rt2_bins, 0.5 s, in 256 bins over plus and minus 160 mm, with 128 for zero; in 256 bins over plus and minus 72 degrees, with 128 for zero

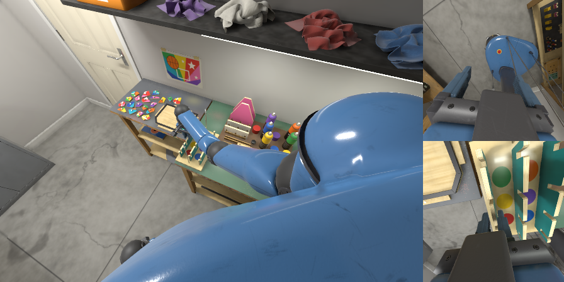R 629 -150 946, 0 0 -100, -79 -61 0, 20. L 172 220 885, 0 0 -100, 5 -100 0, 94. Base. Head -28 58. Camera 91 -32 1741, 47 -25 -85, -47 -88 0

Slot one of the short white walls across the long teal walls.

0 100 86 149 127 128 101 176 128 128 128 128 128 128 0 128 128 128 128 128
